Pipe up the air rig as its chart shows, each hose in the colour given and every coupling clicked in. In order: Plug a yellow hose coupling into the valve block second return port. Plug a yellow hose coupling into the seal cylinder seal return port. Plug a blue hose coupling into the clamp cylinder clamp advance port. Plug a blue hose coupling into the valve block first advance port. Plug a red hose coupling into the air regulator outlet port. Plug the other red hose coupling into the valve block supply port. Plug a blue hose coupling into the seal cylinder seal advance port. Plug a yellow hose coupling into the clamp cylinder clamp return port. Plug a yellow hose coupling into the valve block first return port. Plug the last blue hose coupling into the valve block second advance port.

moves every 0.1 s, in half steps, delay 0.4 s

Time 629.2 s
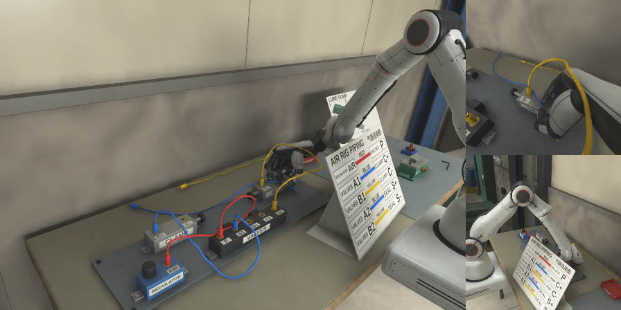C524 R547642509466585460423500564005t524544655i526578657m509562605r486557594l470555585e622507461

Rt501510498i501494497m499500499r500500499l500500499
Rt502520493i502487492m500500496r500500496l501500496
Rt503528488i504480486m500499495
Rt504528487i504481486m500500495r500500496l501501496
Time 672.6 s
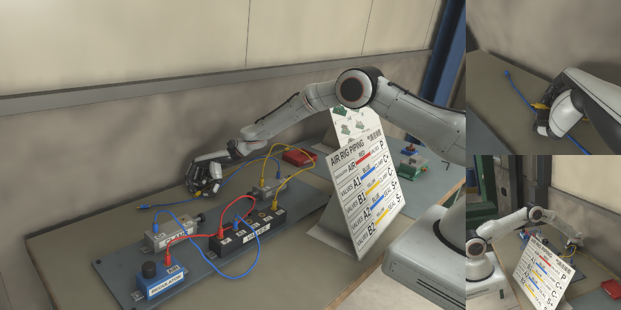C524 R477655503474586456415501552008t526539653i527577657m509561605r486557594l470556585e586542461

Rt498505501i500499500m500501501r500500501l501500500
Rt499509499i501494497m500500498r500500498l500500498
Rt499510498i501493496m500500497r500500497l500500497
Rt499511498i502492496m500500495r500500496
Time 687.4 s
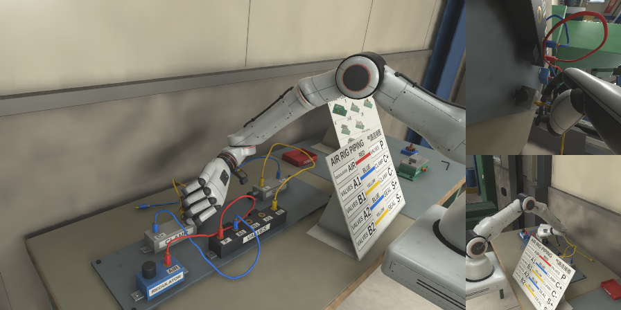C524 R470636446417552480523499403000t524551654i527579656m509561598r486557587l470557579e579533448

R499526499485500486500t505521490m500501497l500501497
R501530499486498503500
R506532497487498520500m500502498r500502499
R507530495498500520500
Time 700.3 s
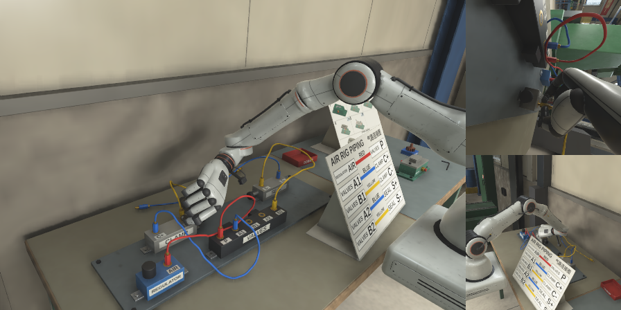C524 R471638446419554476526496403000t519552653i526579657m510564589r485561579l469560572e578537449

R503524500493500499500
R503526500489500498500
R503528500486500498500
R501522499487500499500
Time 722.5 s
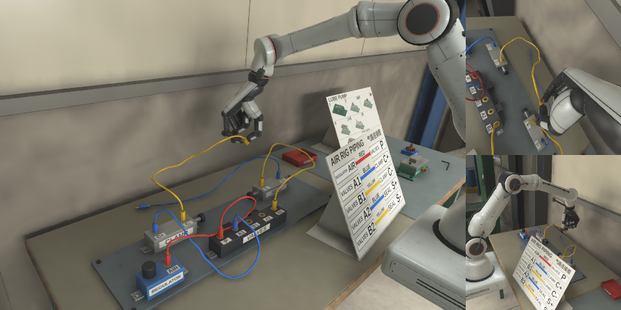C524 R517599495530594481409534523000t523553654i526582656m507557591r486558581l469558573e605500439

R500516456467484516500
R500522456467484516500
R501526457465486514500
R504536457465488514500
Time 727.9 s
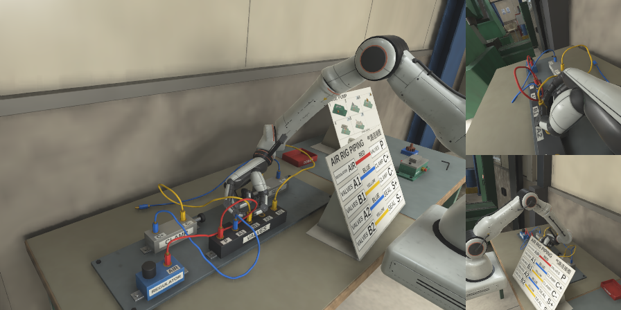C524 R520638449519569430403505478000t525551654i526583656m507557591r486558581l469558573e592522455

Rm501501506r499500504l502498503
Rm501503510r499499505l501499505
Rt500504501i500498501m501505513r500499512l501498511
Rt500505501i500496501
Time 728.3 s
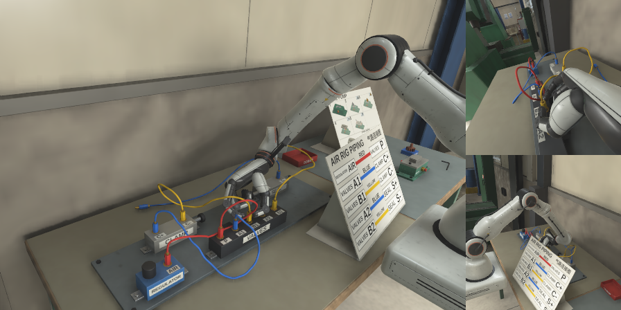C524 R520638448516569430403500478004t525547654i525587656m507557591r487558581l468558573e593522455

Rt499505500
Rt499499500i500495500
Rt500499499i500499499
Rt501508496i502491495m500500498r500500498l501500498
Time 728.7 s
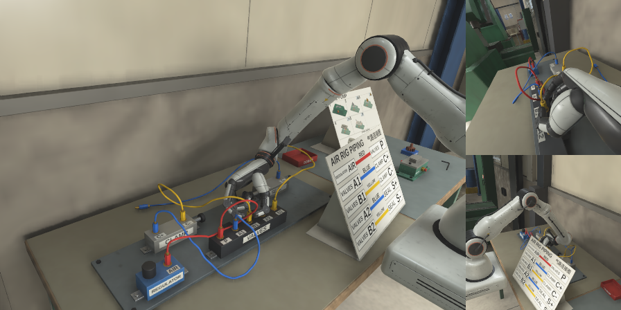C524 R520638448516569430403500478004t525548655i526586657m509561603r486557590l469556582e593522455

Rt502518492i503484491m500500495r500500496l501500496
Rt503523488i504478487r500500496
R501498499i504479488m500500495r500500496l501501496
R501504499500500503500m500500496r500500496l501501496
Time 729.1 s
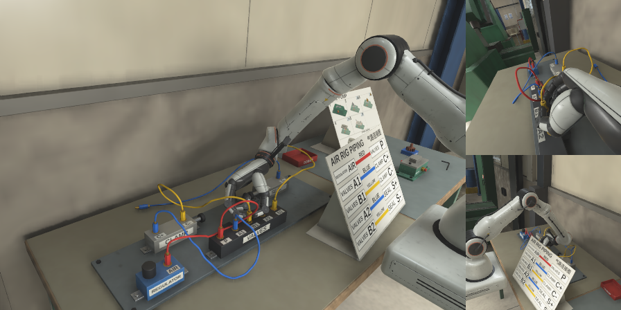C524 R520638448516569430402500478002t524549655i526583657m509562605r486557593l470556585e593522455

R501510499500500506500m500500496r500501496
R503514500500500506500t502522489m500500496r500501496l500501497
R504518498500500506500m500500496r500501496l500501497
R506518497505500510500m500500496r500501496l500501497
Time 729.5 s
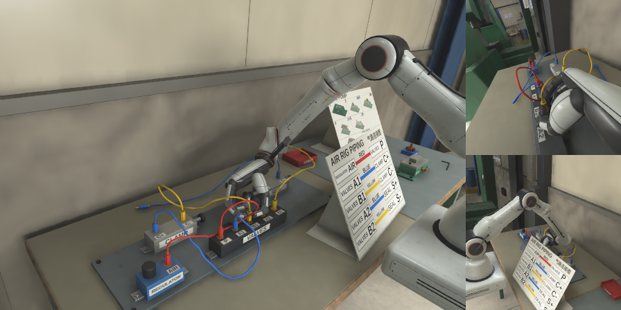C524 R520639447516569430402500478000t525551654i526581656m509562598r486557588l470556580e593522455

R508518497506498514500m500501496l500501497
R507520498495498509500r499502498
R504522501483500498500t500522489m500502498r499502498l500501498
R501516501487500488500
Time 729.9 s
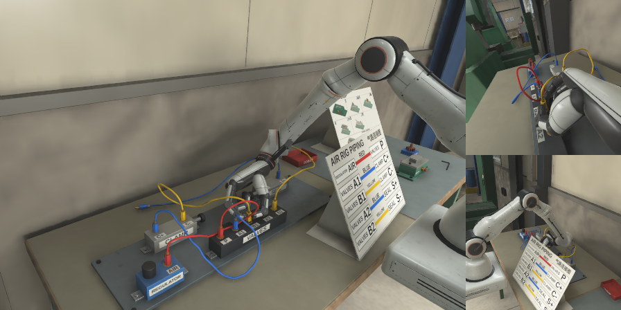C524 R520640447512570429403495478000t528551653i526580655m509562593r486558583l470558575e593523456

R501514499499500483500r499502499
R503514497507500493500
R506514497509500502500
R506514497507498504500
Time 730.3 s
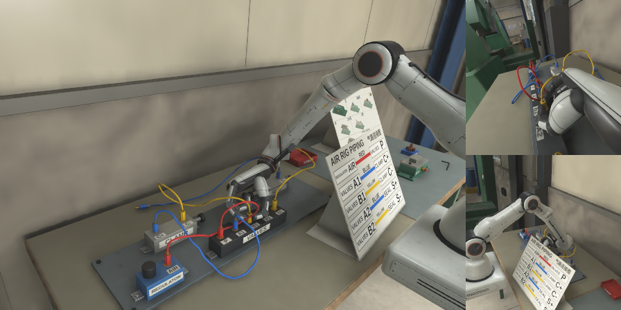C524 R520641447510566426403491479000t528551653i526580655m509564589r486560580l469559573e592526458

hold
hold
hold
R504506498501500496500
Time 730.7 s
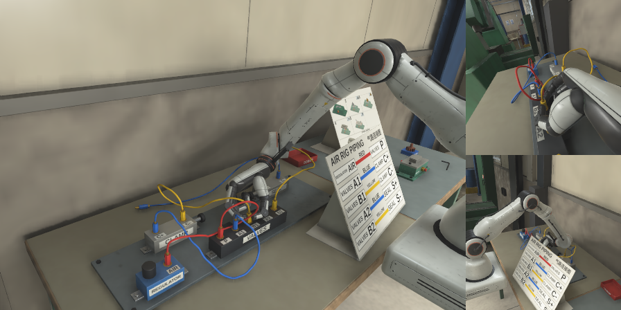C524 R520641447512569429402494479000t528551653i526580655m509564589r485561580l469559572e592525457

R503498500501500493500
R503494500
R503490500500500494500
R503490500
hold
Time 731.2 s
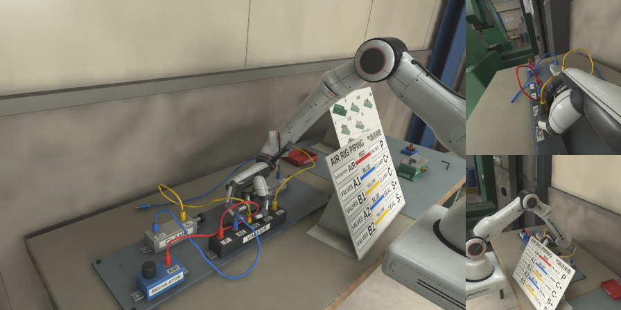C524 R520641447513570430402496478000t528551653i526580655m509564589r485561580l469559572e593524456

Rt502523488i504479488
hold
R501494501i504479488
R501500501t502515492i502487492m500499503r500499502l501499502
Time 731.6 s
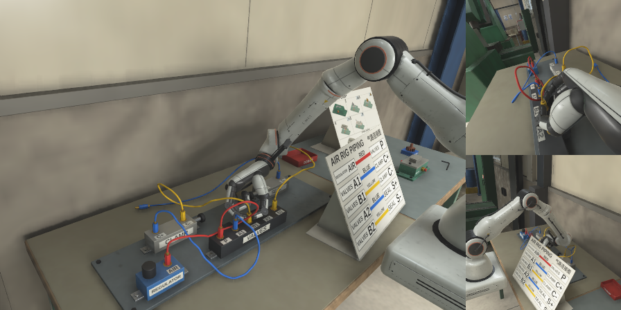C524 R520640447515569429402499478000t525551654i526581656m509564589r485561580l469559572e593523456

R500506500t500500497i499501497m500497510r501497509l501498505
R500508500t499490501i498512500m500500511r500498507l502496508
Rt499488501i498513501m500500509r500498510l501498509
R503500500t499488502i497513502m500500503r500499507l500499506
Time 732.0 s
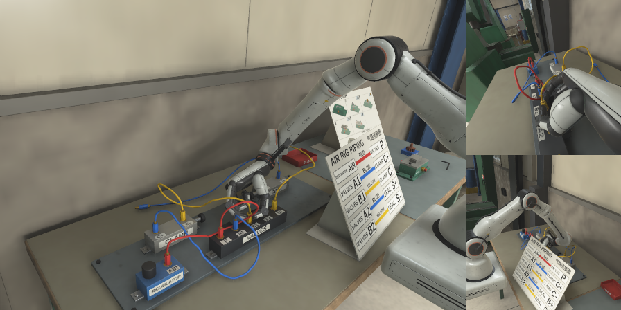C524 R521640447515569429402499478000t525551654i527580656m509564589r485561580l469559572e593523456

R503494500t500496500m500499505r500499504l500500504
R503494500i499501500r500500502
R503496503i500498500
R501492514t500501500
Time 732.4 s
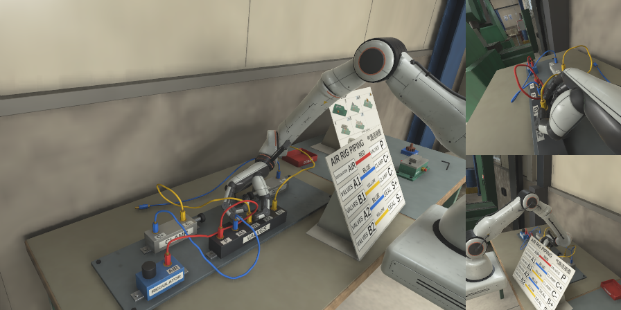C524 R520641448515569429402499478015t524541654i525592656m509563601r486557591l470556582e592524456

R497486527i500498500
R499480534
R502474537
R506462541
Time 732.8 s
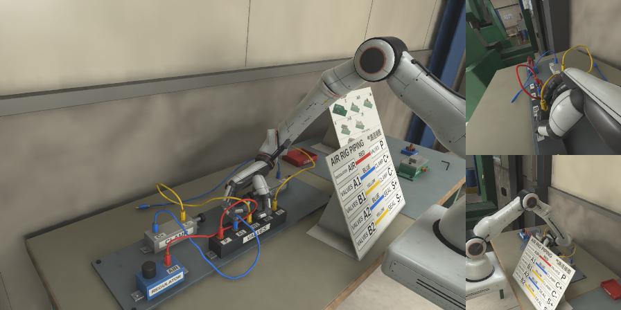C524 R520640449515569430402499478017t524539654i524594656m509562605r486557594l470555584e593523456

R509450541
R510432531
R508416518
R505404507500498500500
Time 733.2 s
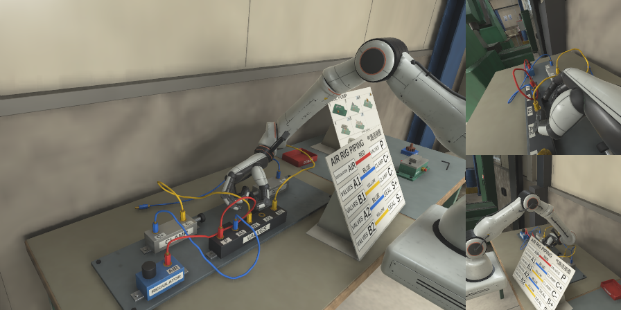C524 R520635456515569430402499478017t524540654i524594656m509562605r486557594l470555584e594524458

R501404501
R501416499
R503438497
R501466499
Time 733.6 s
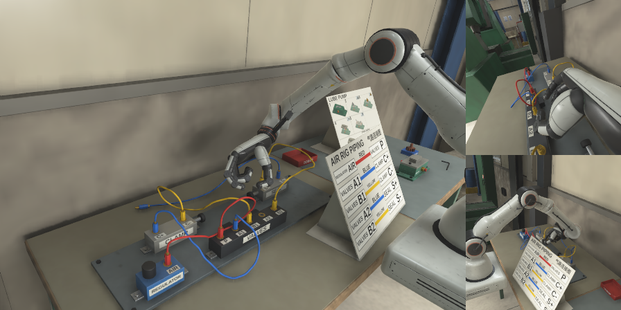C524 R521620462514570430402498479017t524540654i524594656m509562605r486557594l470555584e598518457

hold
R503500500
hold
hold
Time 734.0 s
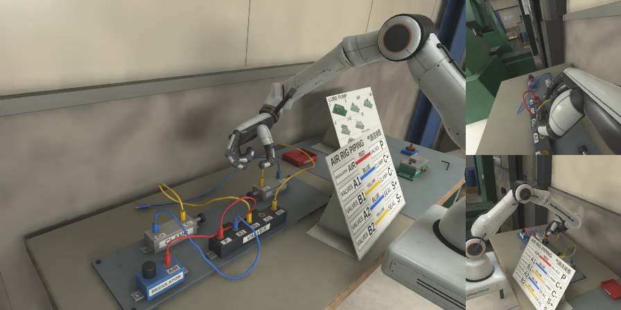C524 R521604462515570430402499478017t524540654i524594656m509562605r486557594l470555584e603510452

hold
hold
hold
R492496500502504491500
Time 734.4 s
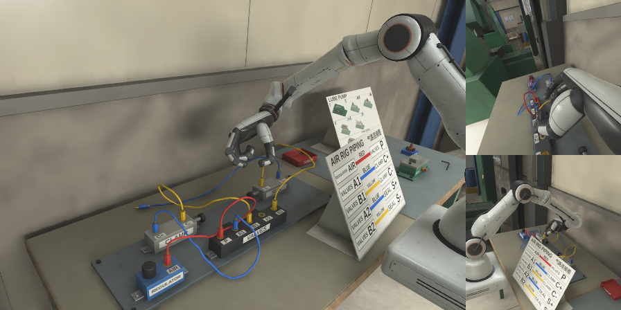C524 R521604462515570430402499478017t524540654i524594656m509562605r486557594l470555584e603510452

R480494501506506481500
R470494503510510474500
R465494503511512470500
R461494504513512468500
R461494504513512468500
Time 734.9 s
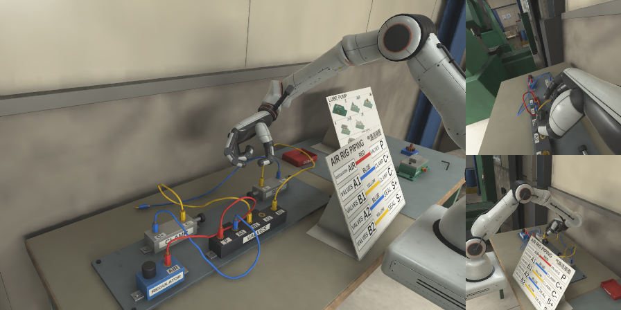C524 R520604462517569430402503480017t524540654i524594656m509562605r486557594l470555584e602510452

R461494504514514470500
R461494504514516470500
R459492503516518471500
R461494504519518474500
